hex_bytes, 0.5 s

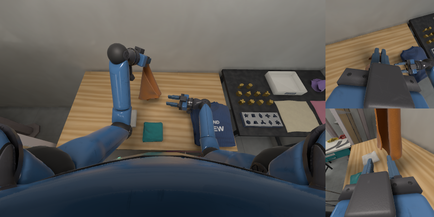R 41 709 423, -95 18 25, 26 0 97, 41. L -80 472 527, 37 68 63, 86 0 -51, 7. Base. Head 0 63. Camera 1742, 0 89 46, 100 0 0

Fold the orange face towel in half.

800800800800800800902800800800800800800EB6800800800800800
